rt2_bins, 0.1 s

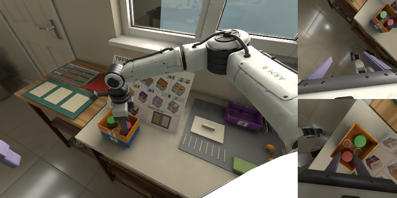R 498 -80 89, 0 0 -100, 94 -33 0, 52. L 362 251 295, 0 0 -100, 0 -100 0, 128. Base. Head -24 44. Camera 145 -33 581, 66 -29 -69, -41 -91 0

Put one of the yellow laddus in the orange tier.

0 128 127 132 128 128 128 139 128 128 128 128 128 128 0 128 128 128 128 128
